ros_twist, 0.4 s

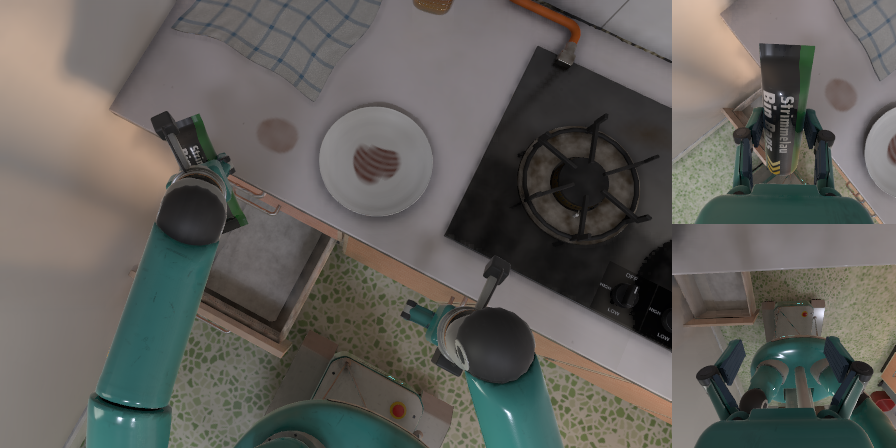R 434 64 912, 0 0 -100, 0 -100 0, 96. L 482 492 911, 33 39 -86, 76 -65 0, 49. Camera 402 222 1614, 14 7 -99, 46 -89 0

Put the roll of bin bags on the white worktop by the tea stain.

right_twist: {linear: {x: 0.000, y: 0.000, z: 0.000}, angular: {x: 0.00, y: 0.00, z: 0.00}}
right_gripper: {position: 0.096}
left_twist: {linear: {x: 0.201, y: -0.025, z: -0.019}, angular: {x: -0.03, y: 0.02, z: 0.00}}
left_gripper: {position: 0.040}
